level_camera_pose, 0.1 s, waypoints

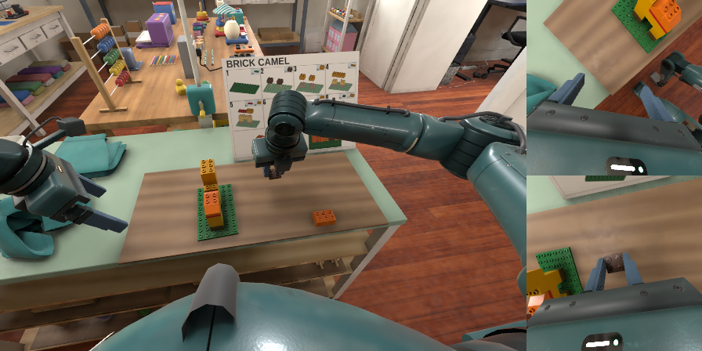R 27 396 397, -7 95 30, 97 0 23, 31. L -291 336 241, 24 94 24, 70 0 -71, 100. Base. Camera 1206, 0 72 69, 100 0 0
R507599349493595530597500523031 L427584310524594524570500429100 B500500500

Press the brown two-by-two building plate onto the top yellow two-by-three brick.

R502584348494595530597499523000 B501501500
